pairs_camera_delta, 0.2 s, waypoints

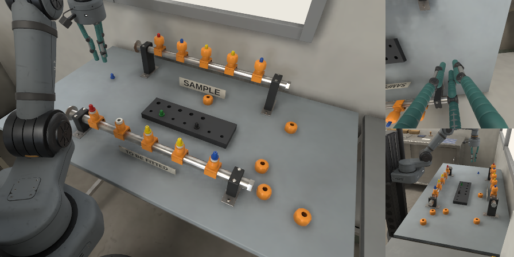R -328 -261 888, -1 67 75, -98 13 -13, 23. Base. Camera 600, 1 -70 -71

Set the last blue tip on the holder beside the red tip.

position x=-4 y=-14 z=+52 rotation rx=-2.4 ry=+0.2 rz=+0.1 | base forward=+0 left=+1 turn_left=+0.0
